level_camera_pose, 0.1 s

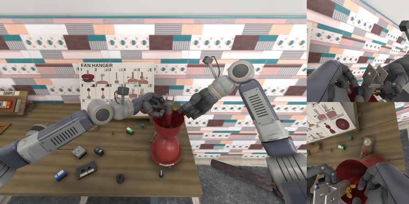R 91 334 392, -85 34 -41, 3 80 60, 7, tips 17 32 106, 18 63 108, 7 44 74, -10 40 66, -21 39 60. L 48 338 413, 88 45 -11, -21 17 -96, 5, tips 18 -32 106, 18 -60 108, 7 -43 71, -10 -40 63, -21 -40 56. Base. Head 0 36. Camera 1380, 0 59 81, 100 0 0
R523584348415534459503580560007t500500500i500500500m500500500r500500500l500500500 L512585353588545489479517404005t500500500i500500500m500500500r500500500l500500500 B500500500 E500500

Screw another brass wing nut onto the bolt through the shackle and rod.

R523584348415534459503580560006t499500500i500499500 L512584353588545489479517404000t502483492i503516491m500500498r500500498l500500498
